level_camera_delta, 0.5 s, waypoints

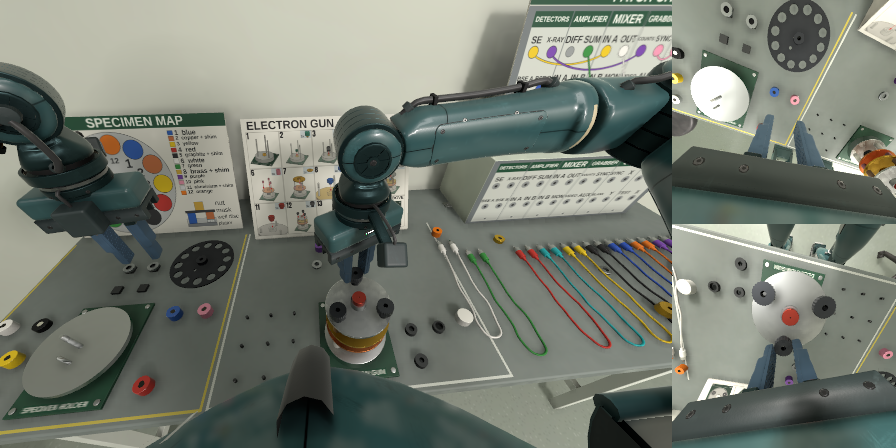R 30 311 231, 0 100 1, -86 0 -51, 24. L -300 275 237, 0 100 0, 97 0 24, 29. Base. Camera 465, 0 68 74, 100 0 0

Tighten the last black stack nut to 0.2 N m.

R499500498500620501476 L500500500500500500500 B500500500
